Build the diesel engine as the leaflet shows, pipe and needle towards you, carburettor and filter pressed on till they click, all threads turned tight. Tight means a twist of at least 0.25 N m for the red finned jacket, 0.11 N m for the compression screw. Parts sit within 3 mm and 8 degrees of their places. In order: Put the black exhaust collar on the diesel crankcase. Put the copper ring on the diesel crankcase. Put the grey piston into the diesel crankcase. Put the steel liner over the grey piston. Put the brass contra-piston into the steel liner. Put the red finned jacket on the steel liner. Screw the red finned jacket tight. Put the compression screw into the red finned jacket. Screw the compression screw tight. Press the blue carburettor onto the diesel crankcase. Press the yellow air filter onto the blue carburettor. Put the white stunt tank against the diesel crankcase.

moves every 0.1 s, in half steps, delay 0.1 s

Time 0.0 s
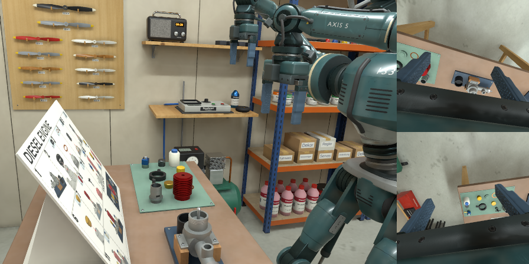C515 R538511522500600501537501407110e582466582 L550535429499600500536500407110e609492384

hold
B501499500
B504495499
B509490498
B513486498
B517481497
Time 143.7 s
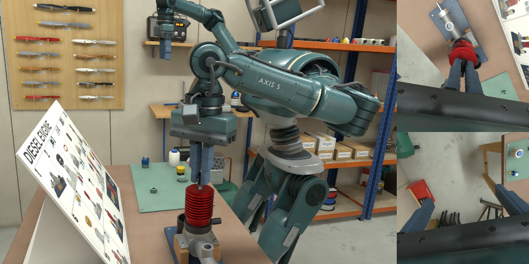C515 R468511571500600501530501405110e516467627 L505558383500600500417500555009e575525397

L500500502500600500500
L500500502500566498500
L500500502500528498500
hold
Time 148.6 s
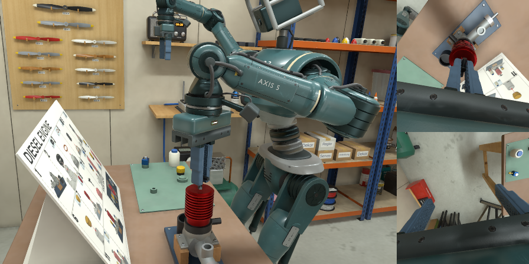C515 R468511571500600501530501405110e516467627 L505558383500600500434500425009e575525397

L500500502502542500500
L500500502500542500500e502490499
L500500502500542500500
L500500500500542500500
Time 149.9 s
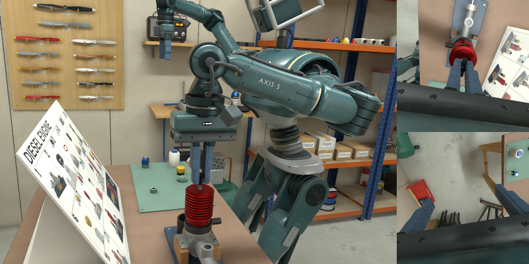C515 R468511571500600501530501405110e516467627 L505558383500600500404500472009e575524397

L500500500500538500500
L500500500500530500500
hold
hold
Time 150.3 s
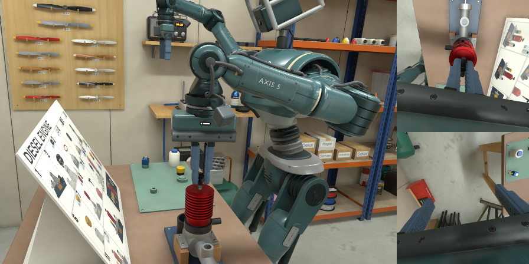C515 R468511571500600501530501405110e516467627 L505558383500600500401500489009e575524397

L500500500500500500521
hold
hold
hold
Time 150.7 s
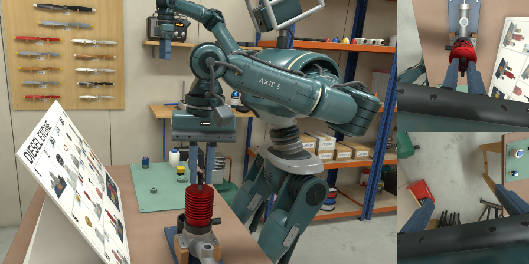C515 R468511571500600501530501405110e516467627 L505558383500600500401500490021e575524397

L500498500
L500484500
L497470503500502500500
L490468522500508500500
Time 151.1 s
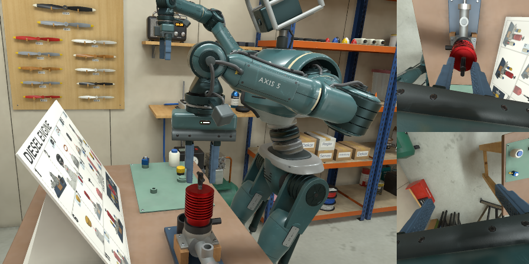C515 R468511571500600501530501405110e516467627 L505557383500600500401500490030e575524397

L482472545500514500500
L473484572500520500500
L467496591500524500500
L463506598500528498500e463496507
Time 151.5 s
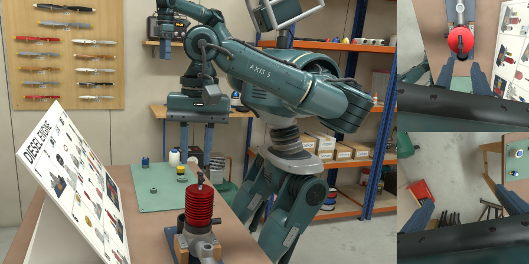C515 R468511571500600501530501405110e516467627 L501551392499600500400499500030e571523398

L463510598500528498500e461488509
L463514598502526500500e460496510
L463518598502528500500e451494514
L463520598500528500500e448494518
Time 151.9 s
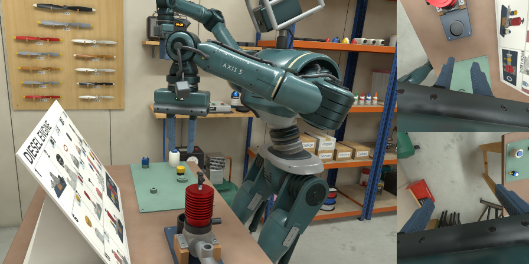C515 R468511571500600501530501405110e516467627 L493553413500600499402500520030e563523400

L463520598500528500500e445496521
L463522596502528500500
L464524594502526500500
L464526594502526500500
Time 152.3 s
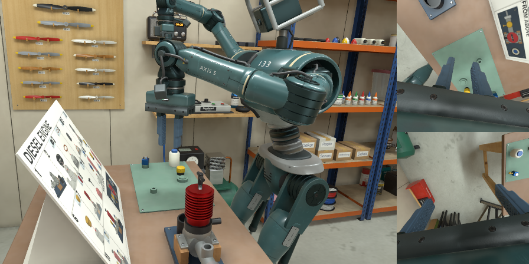C515 R468511571500600501530501405110e516467627 L484557435500600499409500540030e550522404

L464528594500528500500
L466530594500528500500
L466532594500528500500
L464532594502528500500
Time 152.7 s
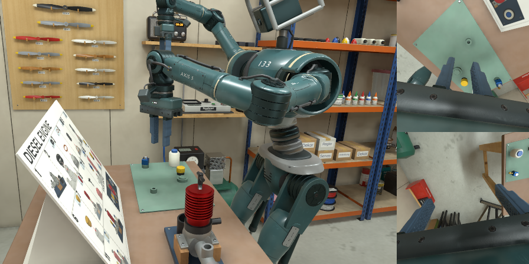C515 R468511571500600501530501405110e516467627 L476564455500600499419500558030e537525413

L462534592502528500500e444508558
L465538590500526500500
L465538590500526502500
L465542590500528502500
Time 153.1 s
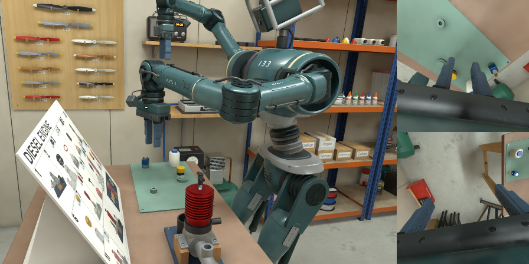C515 R467511571500600501530501405110e516467627 L468571475501600500433501574030e524528426

L468542587502526500500
L471540575502524500500
L476538560500520502500
L483532543500514502500
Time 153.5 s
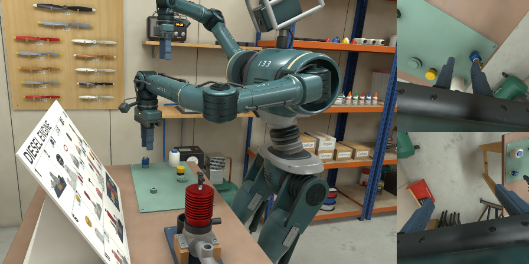C515 R467511571500600501530501405110e516467627 L461580494501600500448500586030e515532442

L491526527502510500500
L495516511
L497506503500502502500
hold
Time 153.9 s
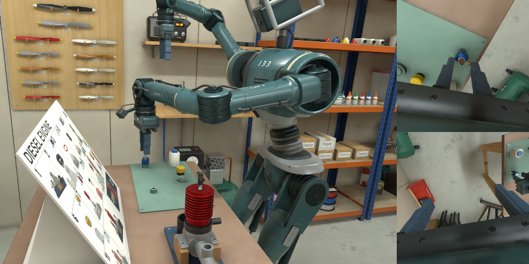C515 R467511571500600501530501405110e516467627 L459586501500600500455500590030e513534448

L500498500500500500500
hold
L500500498500500500497
L503504497
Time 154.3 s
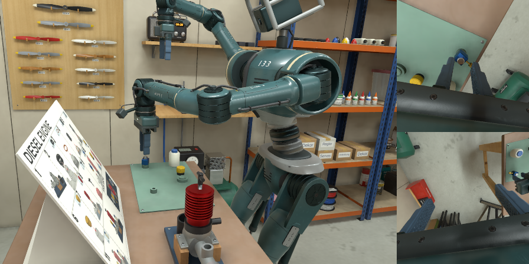C515 R468511571500600501530501405110e516467627 L459586501500600500456500590030e513534448

L505510497
L505516497
L502520499
L502518500
